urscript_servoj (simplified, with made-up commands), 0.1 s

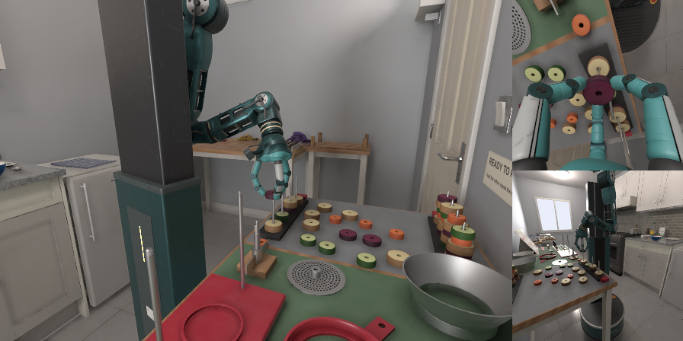R joints 62 -21 135 -36 -93 -124, 115 -202 986, 0 0 -100, 59 80 0, 39, tips 0 -26 152, 25 14 152, -25 15 152. Torso joints 840. Base. Camera -469 -625 1231, 75 62 -25, 64 -77 -2
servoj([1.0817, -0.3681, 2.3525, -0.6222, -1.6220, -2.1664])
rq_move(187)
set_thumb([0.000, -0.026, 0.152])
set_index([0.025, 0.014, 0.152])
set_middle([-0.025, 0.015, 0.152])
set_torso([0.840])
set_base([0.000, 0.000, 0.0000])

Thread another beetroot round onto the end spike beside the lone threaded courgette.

servoj([1.0826, -0.3757, 2.3057, -0.6210, -1.5776, -2.1352])
rq_move(213)
set_thumb([0.000, -0.004, 0.142])
set_index([-0.003, 0.001, 0.137])
set_middle([0.003, -0.002, 0.135])
